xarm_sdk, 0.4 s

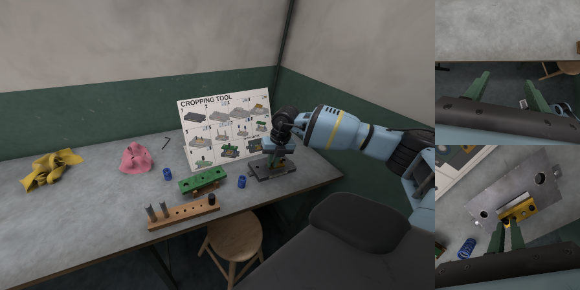R 461 -480 65, 0 0 -100, -53 -85 0, 13. L 461 330 146, 42 -20 -89, -44 -90 0, 68. Base. Head -32 39. Camera 177 -45 545, 66 -41 -63, -53 -85 0
right.set_servo_cartesian([461.2, -480.3, 64.7, -179.8, 0.1, -32.2])
right.set_gripper_position(97)
left.set_servo_cartesian([461.3, 329.6, 146.1, -179.9, -27.6, -26.1])
left.set_gripper_position(524)
base.move(0.0, 0.0, 0.0)
head.move(-32.0, 39.1)

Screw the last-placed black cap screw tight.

right.set_servo_cartesian([460.4, -485.9, 64.7, -179.8, 0.1, 13.3])
left.set_servo_cartesian([461.3, 329.5, 146.2, -179.9, -27.6, -26.1])
base.move(-0.1, -0.1, 0.0)
